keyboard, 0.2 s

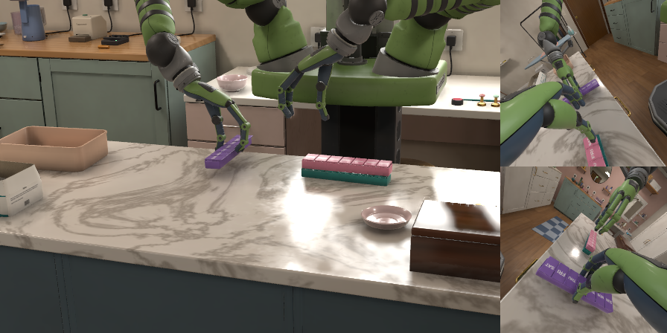R -84 494 1645, 7 99 -11, 91 -11 -41, 39, tips 21 35 146, 24 88 146, 6 90 143. L 132 408 1587, 0 100 0, 94 0 -35, 63, tips 19 -26 147, 23 -104 144, 6 -104 144. Camera 540, -1 31 95, 100 3 0

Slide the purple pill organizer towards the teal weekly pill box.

R> f12 x14
